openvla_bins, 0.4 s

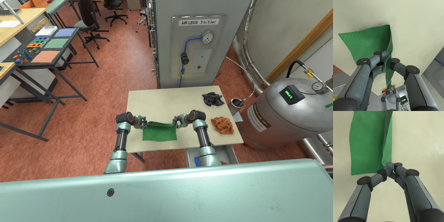R 64 87 840, -47 24 85, -7 -97 23, 0, tips 0 -1 144, 12 3 147, -12 4 148. L -150 92 841, 33 21 92, 7 -98 20, 0, tips 0 1 144, 12 -5 148, -12 -1 146. Base. Head -4 58. Camera 1640, 0 -53 -85

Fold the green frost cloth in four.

128 157 123 155 123 129 0 128 128 128 128 128 128 128 128 128 126 153 126 157 122 129 0 128 128 128 128 128 128 128 128 128 128 128 128 128 128
